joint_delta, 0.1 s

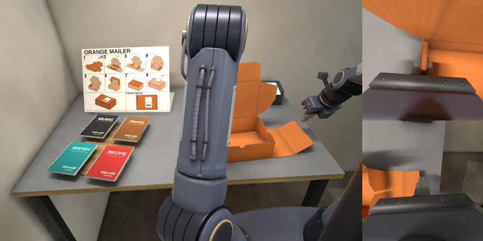R joints 3 19 -12 115 4 18 -24, 491 -277 71, 46 15 -87, 7 -99 -13, 0. L joints -46 42 -37 117 -39 5 54, 493 108 24, 49 0 -87, 0 -100 0, 9. Torso joints 440. Base. Camera -176 226 596, 82 -5 -58, -10 -99 -6

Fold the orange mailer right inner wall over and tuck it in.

R632535606509584438425500 L477522471507503466515498 B500500500
